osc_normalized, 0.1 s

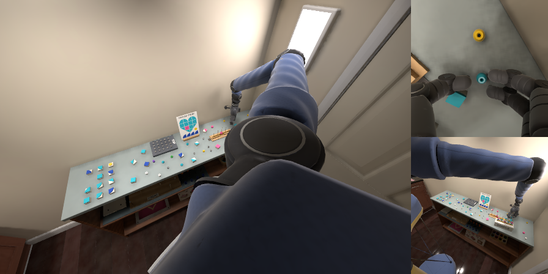R 389 -1020 18, -1 0 -100, 26 -97 0, 24, tips 0 -24 159, 15 22 160, -15 22 160. Base. Head -58 48. Camera 94 -80 879, 35 -57 -75, -85 -52 0

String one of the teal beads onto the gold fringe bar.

[-0.001, -0.002, -0.035, 0.000, 0.000, 0.000, 0.68, 0.000, 0.000, 0.000, 0.000, 0.000, 0.000, 0.000, 0.000, 0.000, 0.000, 0.000, 0.000, 0.000, 0.000]
